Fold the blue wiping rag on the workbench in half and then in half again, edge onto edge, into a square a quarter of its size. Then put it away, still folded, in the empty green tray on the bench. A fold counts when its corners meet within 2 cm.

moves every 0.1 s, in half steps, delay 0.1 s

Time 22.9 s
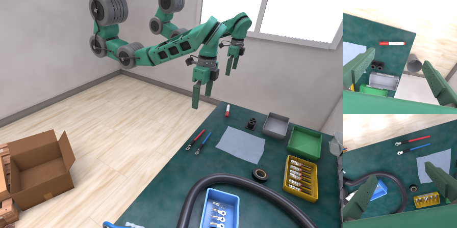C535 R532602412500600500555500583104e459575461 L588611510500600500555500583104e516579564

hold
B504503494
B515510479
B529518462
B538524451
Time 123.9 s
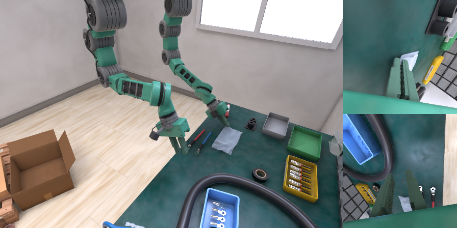C535 R515642378536591477424542550025e432600464 L584671455559571461558429460003e503608562

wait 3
L504484498508508495500
L507468493515518490500
L511458489519524488500
L511462489521526486500
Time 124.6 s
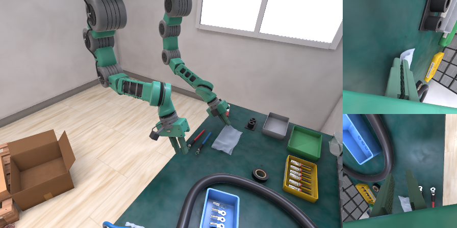C535 R515642378536591477424542550025e432600464 L585666454559571461550430449003e504608561

L509464489523526485500
L509466489523526485500
L509466487523528485500
L508468483522528483500
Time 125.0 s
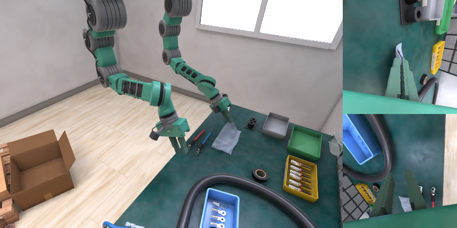C535 R515642378536591477424542550025e432600464 L587659452559571461532435431003e504607559

L506468479524530483500
L506470477524530483500
L505470475525530485500
L503474474524530483500
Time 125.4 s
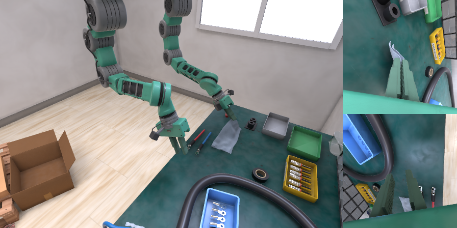C535 R515642378536591477424542550025e432600464 L588653448559571461510446417003e506607556

L499476472526530483500
L497482472526528483500
L499480470524528483500
L497486470525530485500
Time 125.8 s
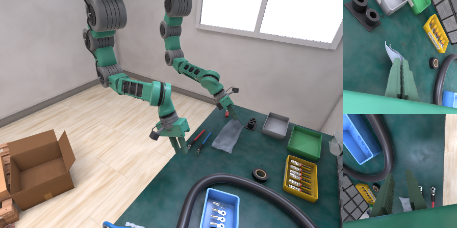C535 R515642378536591477424542550025e432600464 L588649442559571461486461409003e509607552

L495484470525530485500
L493486469525530485500
L490488465524530483500
L490490465524530483500
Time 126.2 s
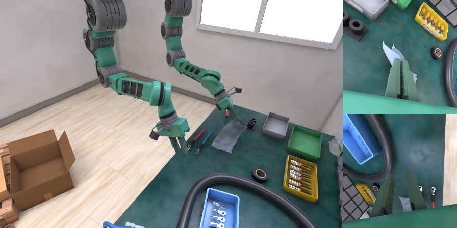C535 R515642378536591477424542550025e432600464 L587646436559571461464480409003e511606547

L490492467524530483500
L489496469525528485500
L489500469525528485500
L489500469522530483500
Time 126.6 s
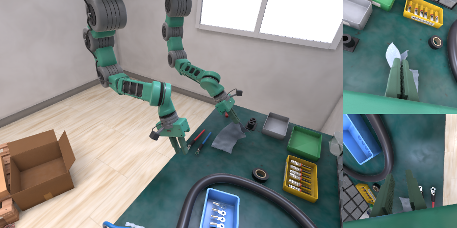C535 R515642378536591477424542550025e432600464 L585645429559571461445500416003e513605542

L489502469524530483500
L489504473525530485500
L489504471525530485500
L487508473525530485500
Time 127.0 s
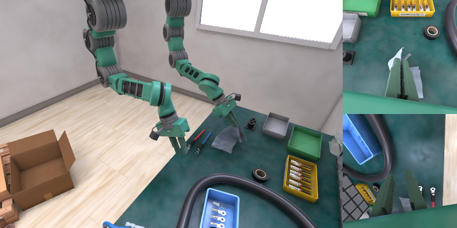C535 R515642378536591477424542550025e432600464 L582646423559571461430520431003e514604538

L487508475524530483500
L487510477524530483500
L488510479524530483500
L486512483523528485500
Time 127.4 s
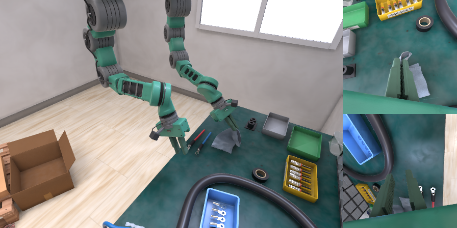C535 R515642378536591477424542550025e432600464 L580648419559571461422538451003e515604534

L491506489515518490500
hold
hold
hold
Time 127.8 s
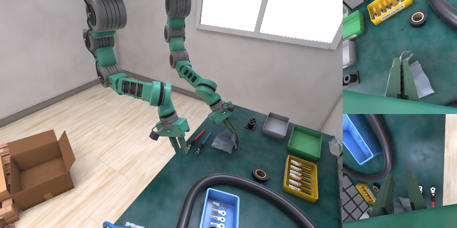C535 R515642378536591477424542550025e432600464 L579649417559571461420545460003e515603533

hold
hold
hold
L493506495509512493500
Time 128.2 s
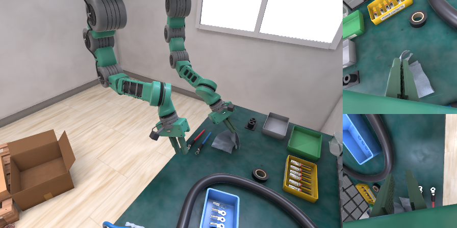C535 R515642378536591477424542550025e432600464 L579649417559571461420545460003e515603533

L487512489519524486500
L483518488524530483500
L483520490524530483500
L485520492525528485500
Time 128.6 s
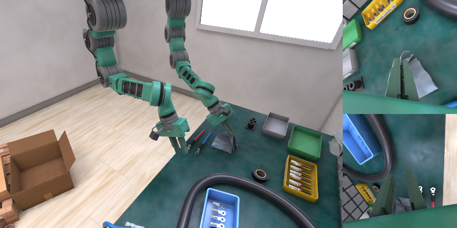C535 R515642378536591477424542550025e432600464 L576652415559570461420557482003e515603532

L483520494525528485500
L479520496524530483500
L476526501524530483500
L472530505524530483500
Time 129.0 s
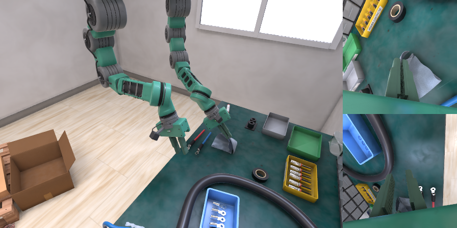C535 R515642378536591477424542550025e432600464 L571657415559570461427568511003e514603532

L469528507522528483500
L467530512520526484500
L467532514517520486500
L469532513513516489500
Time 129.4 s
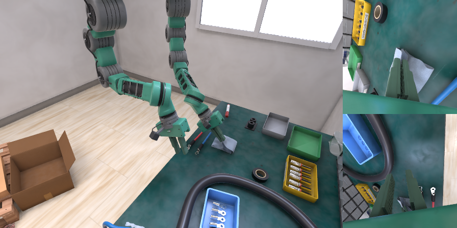C535 R515642378536591477424542550025e432600464 L565663417560569461438572532003e513604534

L471530513507512493500
L471530513505508493500
L473530515504504496500
L483520508
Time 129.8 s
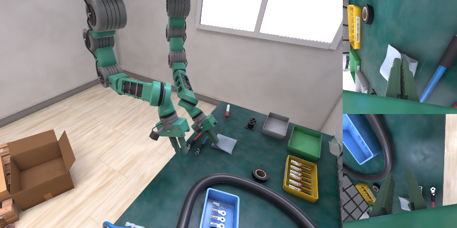C535 R515642378536591477424542550025e432600464 L560668419561568460443573537003e512605537

hold
hold
L500500500
hold
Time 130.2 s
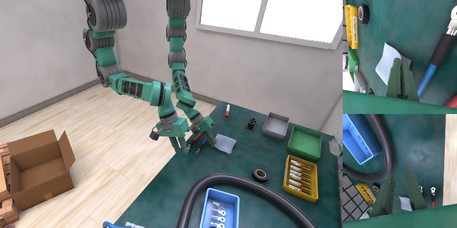C535 R515642378536591477424542550025e432600464 L559669420561568460443573537003e512605537

L498500500
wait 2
L500496500
L500494500500502500511
L500494500
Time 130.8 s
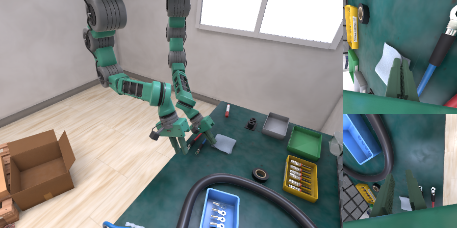C535 R515642378536591477424542550025e432600464 L559669420561568460443573537003e512605537

hold
hold
hold
hold
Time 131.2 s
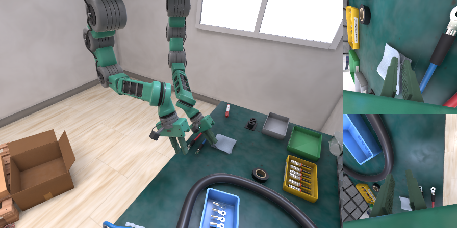C535 R515642378536591477424542550025e432600464 L559668420561568459443573538014e512605538

L498500500500500500508
L494494503
L489486507500500500506
L483482512
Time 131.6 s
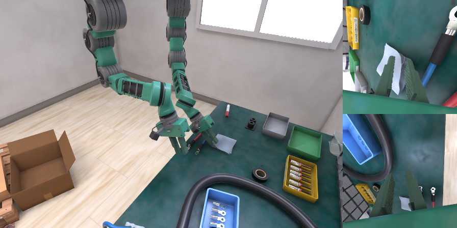C535 R515642378536591477424542550025e432600464 L558668420561568459443573538023e511605539

L478480517
L478470517e496490521
Re498494500 L482458516500496500538e498486518
L488460515499486508500
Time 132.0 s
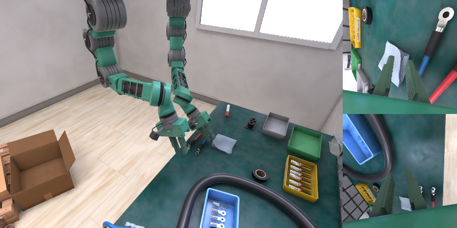C535 R515642378536591477424542550025e432599464 L554662423561568459443573538026e511603543

L495470513498474516500
L503472510496468521500
L505472510494466521500
L507474513496466523500
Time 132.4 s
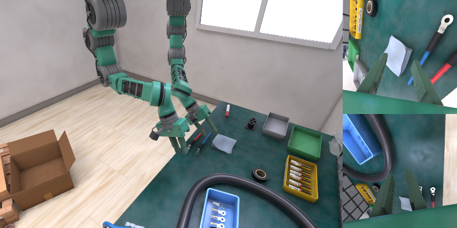C535 R515642378536591477424542550025e432599464 L553656426559574468430567525059e511602540

L509476513496466523500
L513476509496466523500
L515480510496464523500
L515482510496466521500
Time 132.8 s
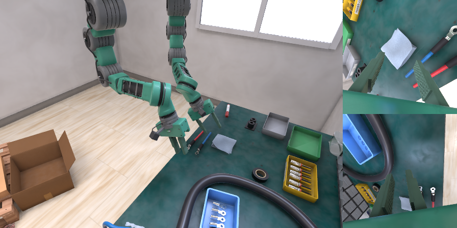C535 R515642378536591477424542550025e432599464 L555651428553582479417555506062e512600535

L517484510496466521500
L519486510496466523500
L523484508496466523500
L523488508496466523500
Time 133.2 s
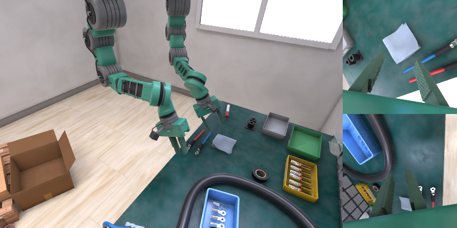C535 R515642378536591477424542550025e432599464 L559648430544589488411542484062e514598530

L521490508496466523500
L523492506494466521500
L523492506496466521500
L523494506496466523500
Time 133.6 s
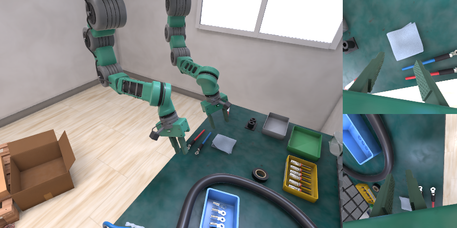C535 R515642378536591477424542550025e432599464 L564646431533594494412528462062e517596525

L525492503496466523500
L525496503496466521500
L525496503496466521500
L523498504494468521500
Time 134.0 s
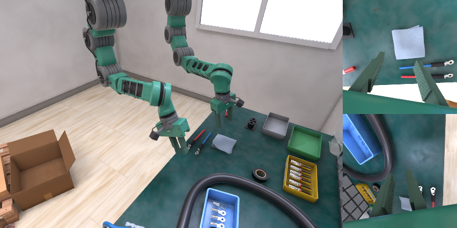C535 R515642378536591477424542550025e432599464 L568645432519598498421514441062e522594520

L524496501494468523500
L524498501496466523500
L524496501496466521500
L518498502496472517500
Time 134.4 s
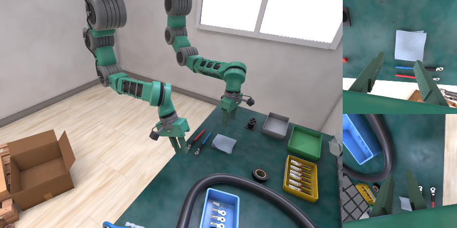C535 R515642378536591477424542550025e432599464 L573644432504600498435501424062e527592517

L512500501497482512500
L506500499499490508500
hold
hold
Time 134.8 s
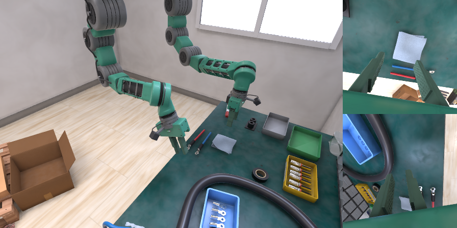C535 R515642378536591477424542550025e432599464 L575644432497600496445495417062e530592516

hold
L500500500
L502500502
B500500498
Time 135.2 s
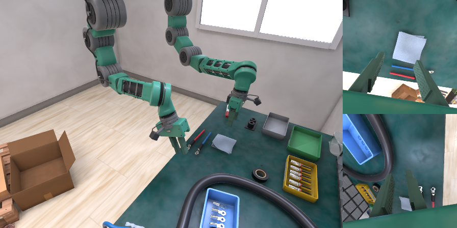C535 R515642378536591477424542550025e432599464 L575644432497600496445495417062e530592516

L502500504 B500500497
L502500504500498500500 B500500496
L505500506 B500500496
L507500509500496500500 B500501494
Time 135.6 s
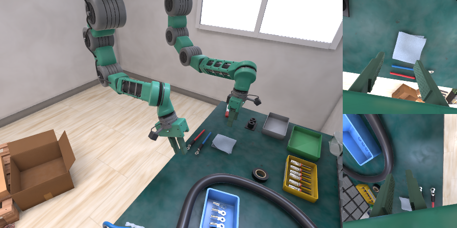C535 R514642378536591477425542551025e431599464 L575644432497600496445495417062e530592516

L507500509 B500501493
L507500511500496500500 B499501492
L509500511 B499500491
L509500513500496500500 B500500490
